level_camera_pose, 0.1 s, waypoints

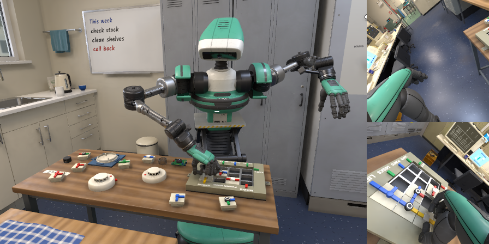R 72 454 811, 3 100 -1, 96 -3 -28, 13, tips 17 26 105, 18 65 106, 6 43 71, -10 40 63, -21 39 57. L 597 252 959, 1 100 0, 1 0 100, 96, tips 15 12 123, 21 -106 124, 4 -106 125, -13 -107 122, -28 -104 102. Base. Camera 1287, -1 28 96, 100 3 0
R518613453503600499596497472013t500500500i500500500m500500500r500500500l500500500 L649563490501600500501500600096t500500500i500500500m500500500r500500500l500500500 B500500500

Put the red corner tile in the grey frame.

R513608455503600499596496473017t500498501i499505502m500500502r500500502l500500503 L650563490500600500500500600096 B500499500
